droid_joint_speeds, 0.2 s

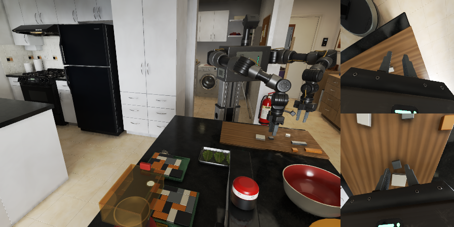R joints 89 -1 -118 61 -64 12 -101, 596 -65 970, 0 0 -100, 97 -25 0, 38. L joints 94 21 -113 91 -69 3 92, 544 175 1012, 0 0 -100, 93 37 0, 30. Torso joints 881. Base. Camera 1502 -867 1496, -92 17 -36, 18 98 0

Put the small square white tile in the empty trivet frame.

[-0.15, -0.05, -0.07, -0.14, 0.10, -0.05, -0.05, 0.65, 0.00, 0.01, 0.00, 0.01, 0.00, -0.01, 0.00, 0.73, 0.001, 0.000, 0.000, 0.00]
